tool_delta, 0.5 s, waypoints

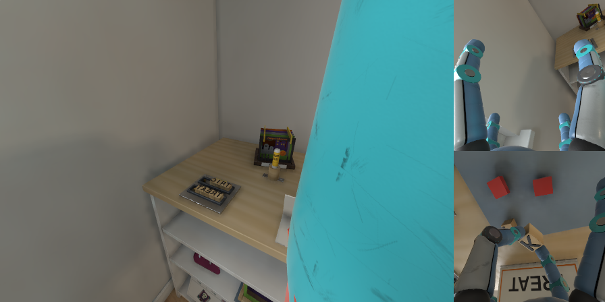R 346 294 397, -10 99 7, 0 7 -100, 22, tips 0 -16 123, 91 0 113, 0 20 124, -93 0 112. L -436 -35 -169, 17 7 98, 98 -11 -16, 126, tips 0 73 123, 73 0 123, 0 -73 123, -73 0 123. Base. Head -59 25. Camera 376, 0 42 91, 100 0 0

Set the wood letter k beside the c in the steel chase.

R428480427552473433485t500504498i498500502m500494498r500500500 L500500500 B500500500
